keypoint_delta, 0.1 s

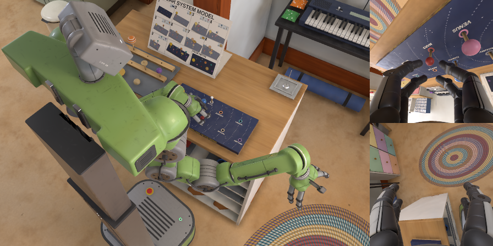R 398 1184 440, 42 91 -3, -68 29 -67, 126, tips 18 -74 147, 18 74 147, -18 74 147, -18 -74 147. L 42 1324 850, 50 85 14, -34 5 94, 32, tips 18 22 146, 18 -25 146, -18 -16 146, -18 18 146. Base. Camera 2260, -3 85 52, 100 3 0

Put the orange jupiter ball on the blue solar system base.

R500500500500500500500500500 L497479512486502530511500479t500515500i500484500m500480500r500519500 B500500500
